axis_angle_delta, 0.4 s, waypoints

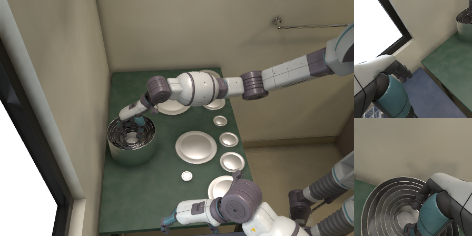R 878 -122 96, 1 16 -99, 100 0 1, 22, tips 21 29 153, 22 88 154, 9 56 79. L 599 325 214, 1 -1 -100, -100 1 -1, 119, tips 21 14 152, 30 -130 154, 5 -130 155. Base. Camera 607 755 1141, 6 -69 -72, -100 -9 0

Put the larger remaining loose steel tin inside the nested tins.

right position: -0.1 -0.1 -0.5; gripper: 0.7; thumb: 0.2 2.2 -0.6; index: 0.3 -2.1 -0.6; middle: 0.0 0.0 0.0
left position: 0.0 0.0 -0.1; thumb: 0.0 0.0 0.0; index: 0.0 0.0 0.0; middle: 0.0 0.0 0.0
